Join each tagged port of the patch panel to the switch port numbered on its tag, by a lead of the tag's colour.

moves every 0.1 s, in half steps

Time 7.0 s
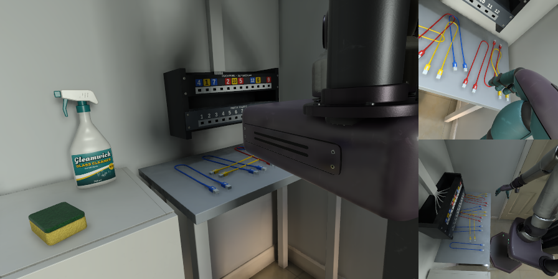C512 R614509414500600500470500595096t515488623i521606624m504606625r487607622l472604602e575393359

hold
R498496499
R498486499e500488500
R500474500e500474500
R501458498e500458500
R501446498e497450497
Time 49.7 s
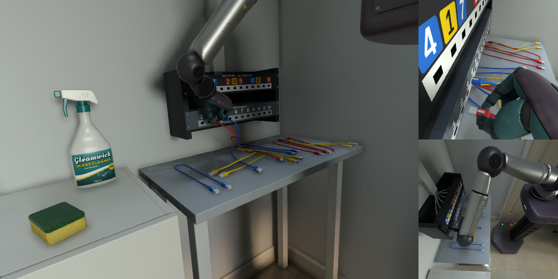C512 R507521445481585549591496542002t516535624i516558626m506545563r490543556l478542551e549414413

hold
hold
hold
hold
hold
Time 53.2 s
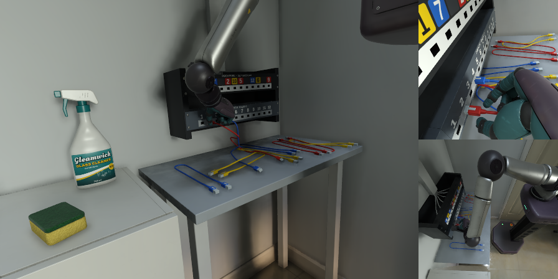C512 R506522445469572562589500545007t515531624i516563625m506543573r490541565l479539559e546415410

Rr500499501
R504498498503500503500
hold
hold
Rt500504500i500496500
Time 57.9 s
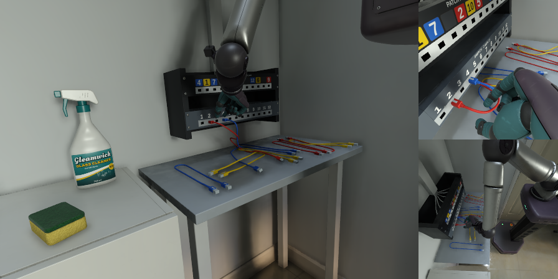C512 R512515433451573547570500571011t515529624i515565625m506544574r490540566l478540559e551401409

R523542459492416491500e518498519
R519550463494414489500e520512528
R514556469494412489500e524522537
R510560474495412488500e522530535
R502564483498412487500
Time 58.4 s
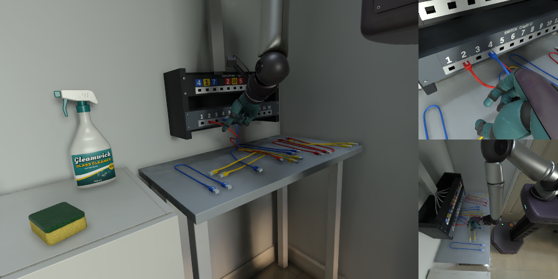C512 R515526425440579511518501598012t515528624i515565625m506544574r490540566l478540559e555403414

R495568490499414489500
R486570501501420490500
R482572508501428490500
R479572508502442491500
R479572506502456494500
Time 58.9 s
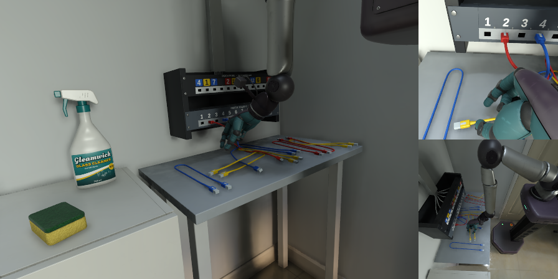C512 R513539424447583482469502595012t515528624i515565625m506544574r490540566l478540559e559412421

R482564500503474497500
R486556498501486498500
R491536498
hold
hold
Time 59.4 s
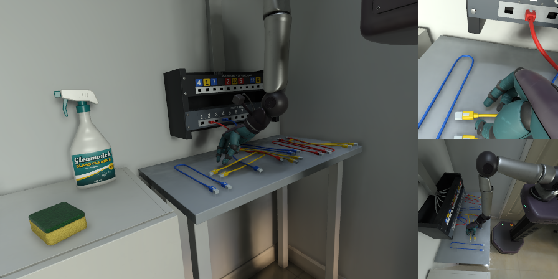C512 R509550423453584474454502589012t515528624i515565625m506544574r490540566l478540559e558422423

R501500498
hold
hold
R485504490501500498500
R469510481504498495500
R463520475
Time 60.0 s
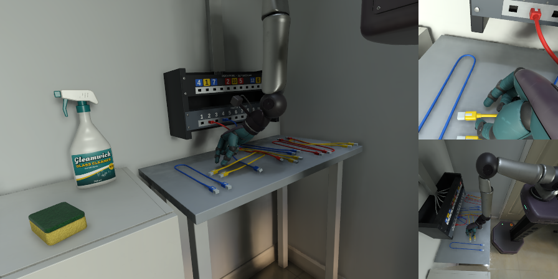C512 R507551422454585475454501589012t515528624i515565625m506544574r490540566l478540559e556422421

R470526479504498495500
R482528487
R492524493
R498520499
R501514498
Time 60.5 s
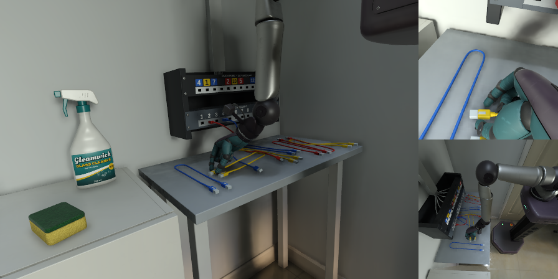C512 R503557420456586476454501589012t515528624i515565625m506544574r490540566l478540559e552427418

hold
Rt499500500
R503508497498500499500t499504500i500497500
hold
Ri500496500
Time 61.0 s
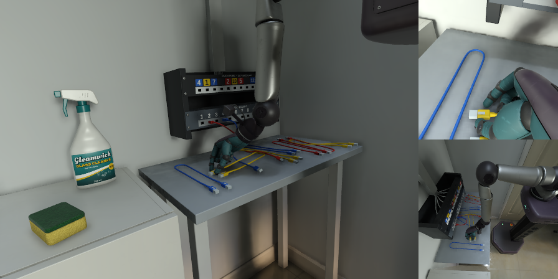C512 R503557420455586476454501589009t516530624i516564625m506544574r490540566l478540559e552427418

Rt499504500i500496500
R504508495t499504500i500496500
Ri500495500
Rt499504500i500495500
Rt498504500i500494500
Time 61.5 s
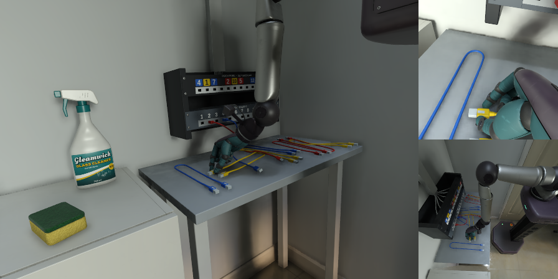C512 R503557421455586477454500589004t516533625i516561626m506544574r490540566l478540559e552427418

Rt499501500i500497499
Rt500507498i501491497m500500499r500501499
Rt500514495i502484494m500500497r500500497l501500498
Rt501519493i503480492
Rm500500497r500500497l501501497
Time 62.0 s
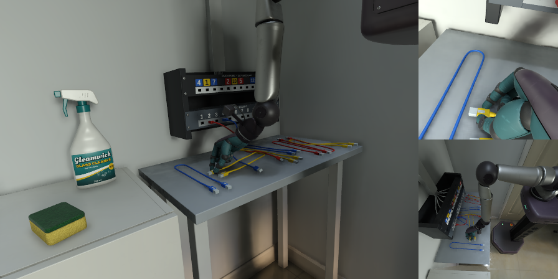C512 R503557420455586476454500589001t517536624i516559625m506544571r490540564l479540557e552428418

R505502494i503480492m500500497r500500497
R505496494m500500497r500500497l500500498
R507488495m500500497r500500497l500500498
R507480498
R507474501t500513496i503486496m500500497r500500497l500501498
